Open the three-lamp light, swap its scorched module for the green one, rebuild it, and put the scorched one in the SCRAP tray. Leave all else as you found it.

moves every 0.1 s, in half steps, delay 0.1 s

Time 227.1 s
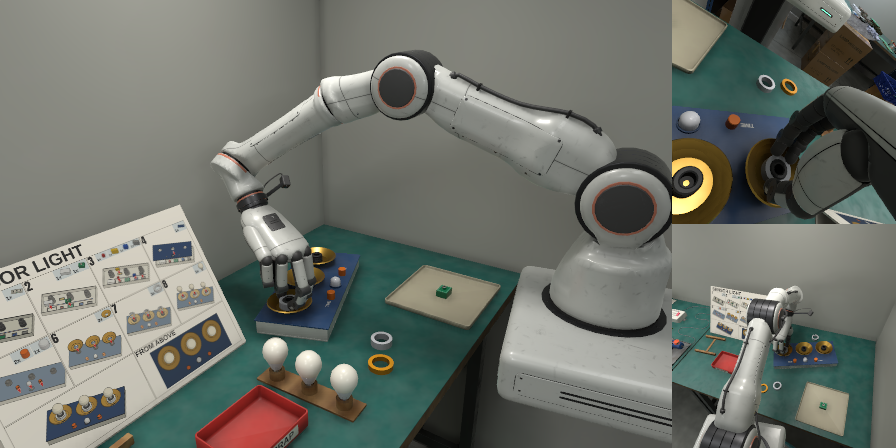C522 R473635485499600499575500433031t522539676i533591678m508592678r486557589l470556580e529525461

R499502502503402499500r500501496l500501497
R499502502503400499500i499491497r500501496l500501497
R499502502503400499500
R499502502503400499500r499501496l500501497
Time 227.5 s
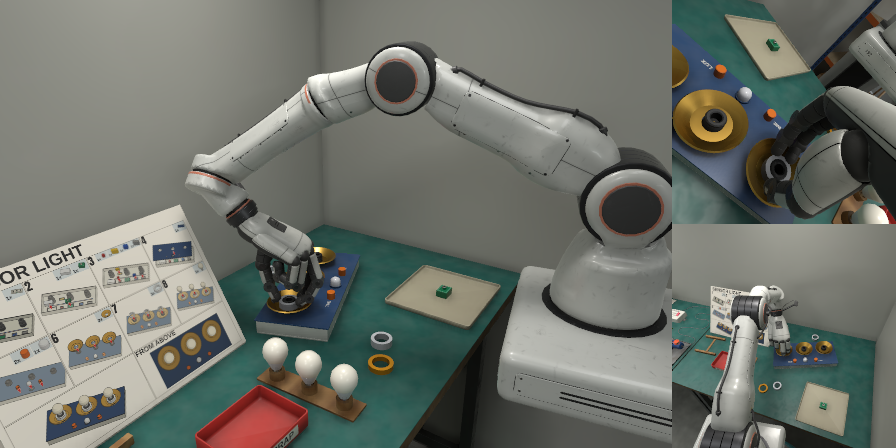C522 R473635485499600499600501502031t521539676i534590678m508592678r486558584l470558575e526521450

R499502502503400499500
R499502502503400499500
R499502502504400500500r500502499l500501499
R499502502504402502500
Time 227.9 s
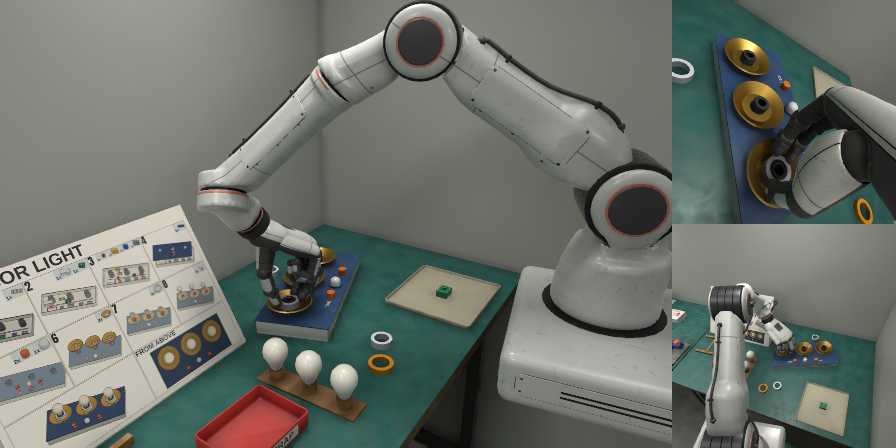C522 R473634485500600499571501570031t521538676i534590677m508591677r486558581l469559573e530508440

R499502502502402501500
R499502502502402501500t502520495r499502499
R497502501502402501500
R497502501502402501500
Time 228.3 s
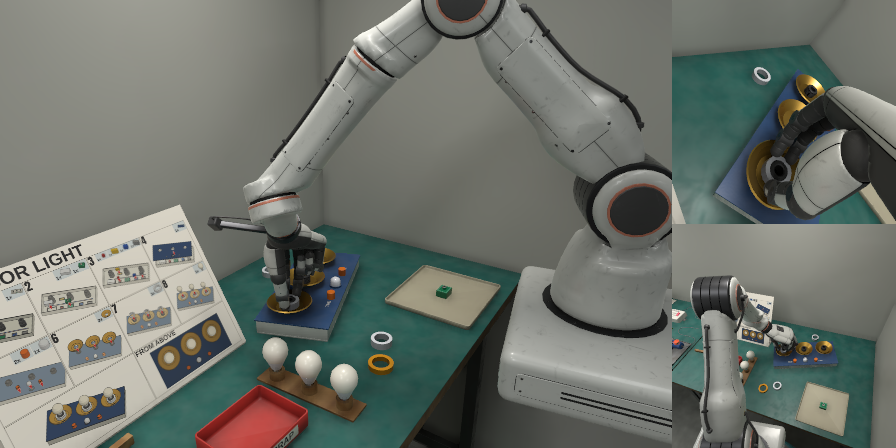C522 R472634485501600499505501600031t521537676i533589677m508591677r486561580l469559572e542494435

R500502500501412503500
R501502498501434503500i499495499m500493498
R500502500501446503500
R500502500501450503500t501519496
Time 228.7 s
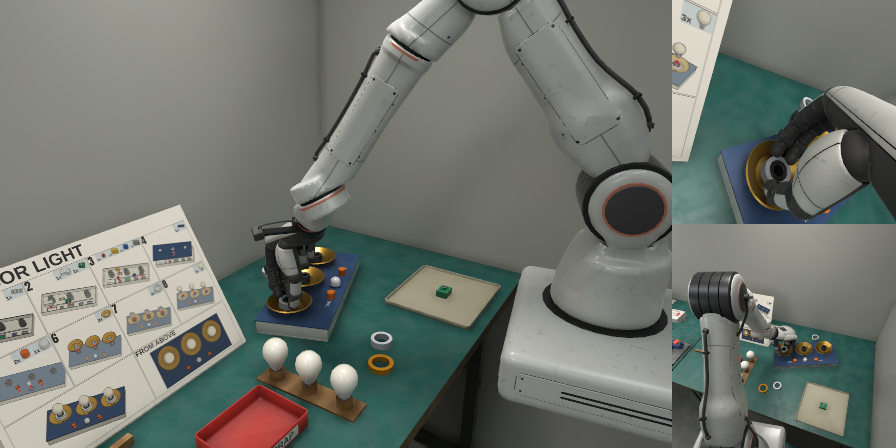C522 R472634484501600500448501585031t521537677i533589677m508590677r485561580l469559572e551487438

R500502500501466503500t500509498i500497499m500497499
R500504500499486502500t500499500i500500499m500500499
R500500500i500501500m500501500
R500496500t500499500i500502500m500502500
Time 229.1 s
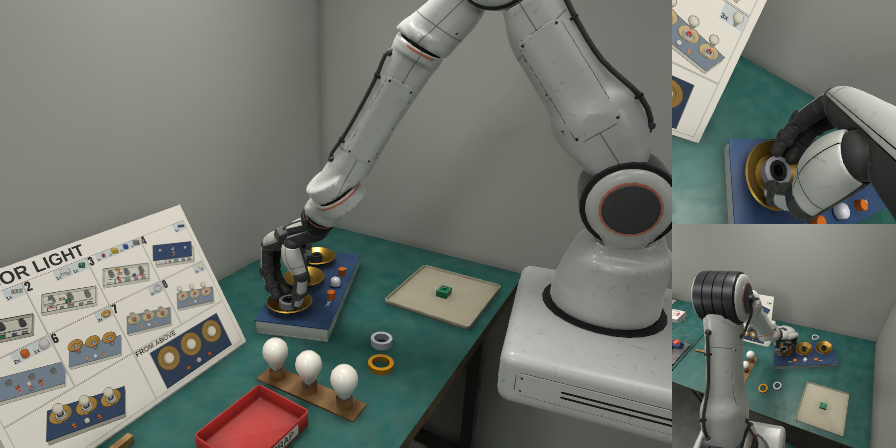C522 R472634484501600500432501573033t521535677i534589677m508591677r485561580l469559572e554486440

R499494502502516501500t500498500i500502500m500502500
R499496502502538501500t500497500i500504500m500504500
R500498500500550500500t500496499i500507500m500507500r501497504l501497504
R503498499500556500500t500497500i500507501r501495506l500498504
